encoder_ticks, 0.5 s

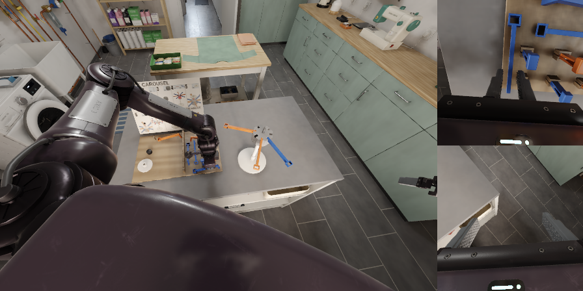R joints 27 119 -32 129 -51 -9 123, 431 -467 1223, 51 -23 -83, -12 -97 20, 110. L joints 85 39 -125 102 -53 -11 -89, 400 185 925, 0 0 -100, 87 50 0, 24. Torso joints 913. Base. Head 22 57. Camera 120 24 1610, 50 20 -84, 37 -93 0
2350,3401,1686,3513,1467,1947,3445,110,3013,2486,626,3210,1443,1918,1038,24,913,0,0,2048,2294,2699

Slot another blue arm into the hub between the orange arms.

2350,3402,1686,3513,1467,1947,3445,110,2980,2468,618,3176,1472,1903,1025,0,913,0,0,2048,2296,2699
